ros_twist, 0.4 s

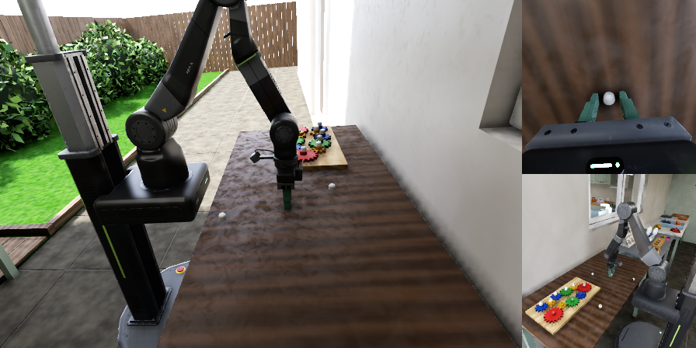R 450 -83 14, 0 0 -100, 7 100 0, 38. Base. Camera 441 -816 490, -8 89 -46, 100 4 -8

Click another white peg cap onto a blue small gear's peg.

twist: {linear: {x: -0.001, y: -0.001, z: -0.002}, angular: {x: 0.00, y: 0.00, z: 0.00}}
gripper: {position: 0.000}
cmd_vel: {linear: {x: 0.000, y: 0.000}, angular: {z: 0.000}}
